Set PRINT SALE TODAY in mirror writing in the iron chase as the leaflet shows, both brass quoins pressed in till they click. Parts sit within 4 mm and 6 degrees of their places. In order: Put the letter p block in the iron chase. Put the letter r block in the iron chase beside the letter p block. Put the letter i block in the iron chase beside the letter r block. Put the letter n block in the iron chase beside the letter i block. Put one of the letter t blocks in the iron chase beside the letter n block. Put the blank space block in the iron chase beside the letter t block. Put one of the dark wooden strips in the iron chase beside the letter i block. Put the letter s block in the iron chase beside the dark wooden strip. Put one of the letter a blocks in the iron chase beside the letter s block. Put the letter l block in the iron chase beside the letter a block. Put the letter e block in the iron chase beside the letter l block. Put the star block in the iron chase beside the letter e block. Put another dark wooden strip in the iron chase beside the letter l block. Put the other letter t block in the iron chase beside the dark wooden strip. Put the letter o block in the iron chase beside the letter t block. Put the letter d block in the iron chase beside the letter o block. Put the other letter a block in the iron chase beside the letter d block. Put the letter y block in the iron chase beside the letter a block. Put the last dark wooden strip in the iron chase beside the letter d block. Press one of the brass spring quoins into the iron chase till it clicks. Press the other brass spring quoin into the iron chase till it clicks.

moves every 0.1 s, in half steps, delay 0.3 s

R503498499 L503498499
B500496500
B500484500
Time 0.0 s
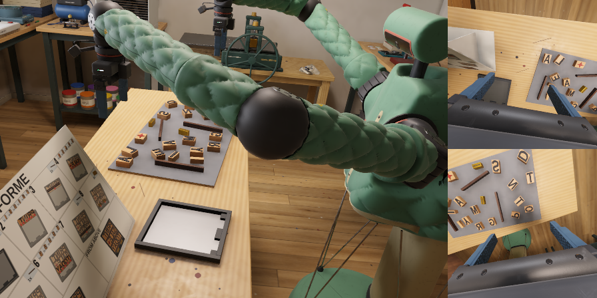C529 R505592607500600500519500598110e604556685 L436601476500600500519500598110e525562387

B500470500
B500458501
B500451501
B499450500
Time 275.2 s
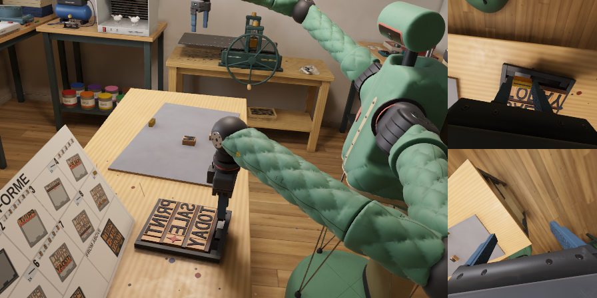C529 R481592702500600500540500591110e605563716 L510652440500600500481500402039e601607353

L502510501
L502508501
L502506501
L502506501
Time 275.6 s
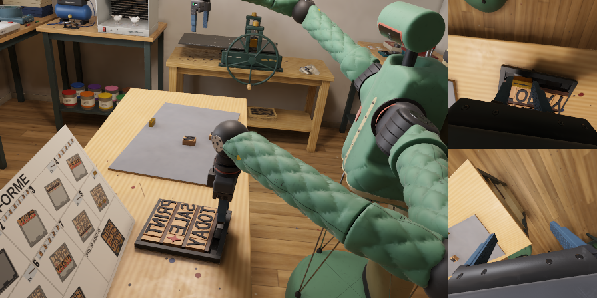C529 R481592702500600500540500591110e605563716 L510654440500600500481500402039e602608353

L502506501
L502506501
L504504502
L504502502
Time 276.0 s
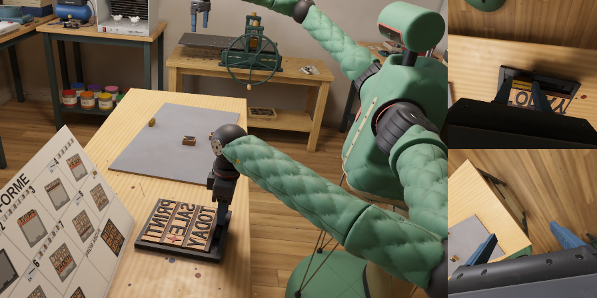C529 R481592702500600500540500591110e605563716 L510657440500600500481500402039e602608353

L502502501
L502500501
hold
hold
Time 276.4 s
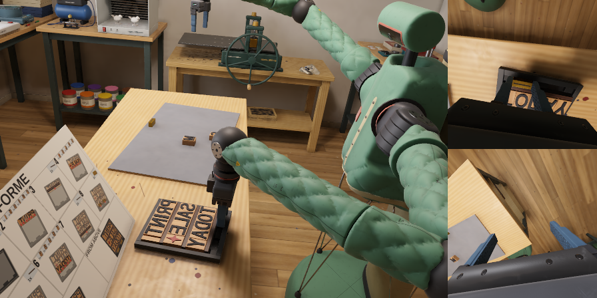C529 R481592702500600500540500591110e605563716 L510658440500600500481500402039e602608353

L502502501
L502506501
L502510501
L502514501
L502518501
L502518501
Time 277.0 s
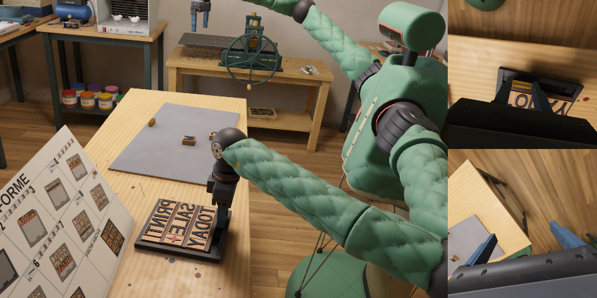C529 R482592702500600500540500591110e605563716 L510659440499600500481500402039e602608353

L502516501
hold
hold
L502506501
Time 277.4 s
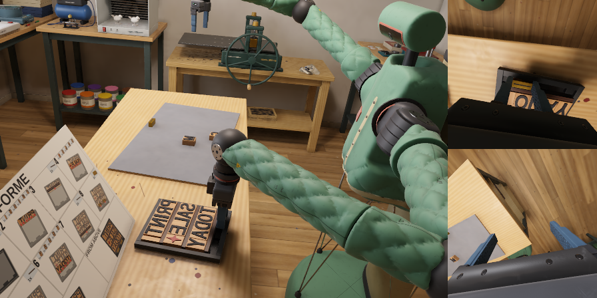C529 R482592702500600500540500592110e605563715 L510660440499600500481499402039e602608353

L502500501
L502494501
L502490501
hold
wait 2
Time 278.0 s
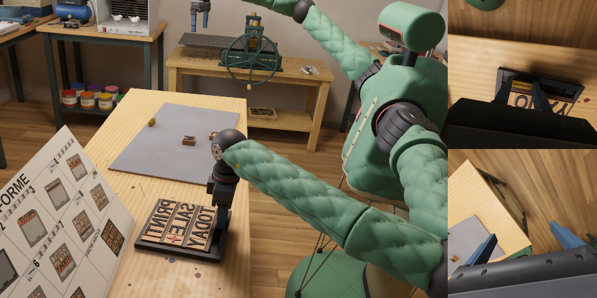C529 R481593702501600500540500591110e605563715 L510660440500600500481500402039e602608353

hold
L504496502500500500500
hold
hold
hold
L502496501
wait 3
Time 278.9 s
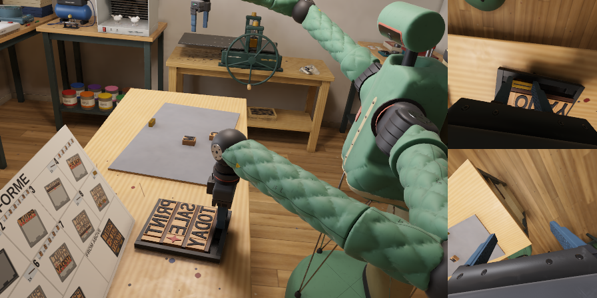C529 R482592702500600500540500591110e605563716 L510660440500600500482500402039e602608353

L502496501500500500510
L502496501500500500505
hold
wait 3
L504478502
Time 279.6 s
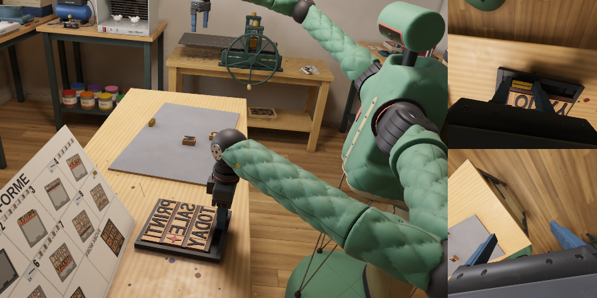C529 R481592702500600500540500591110e605563716 L510659440500600500482500402044e602608353

L502456505
L494432522
L482424542500502500506
L464440578
L452468608
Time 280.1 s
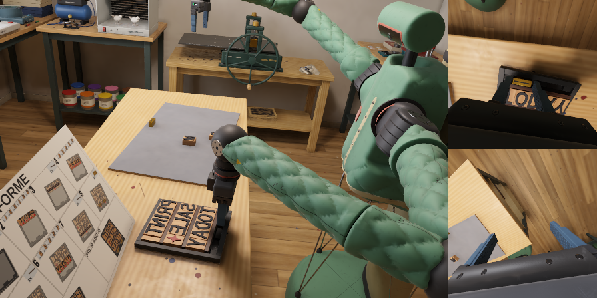C529 R481592702500600500540500591110e605563716 L510655440500600500482500402044e601608353

L445488622e366450564
L447494623e372452571
L447494623502500501500e375458579
L448496621e381464584
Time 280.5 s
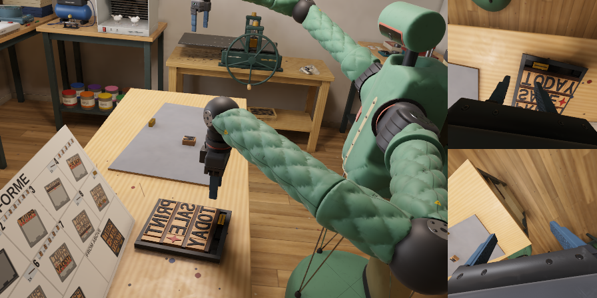C529 R482592702500600500540500591110e605563716 L503644455500600500481500402050e584601359

L445496622
L447498619
L447498619
L446498620e401482607
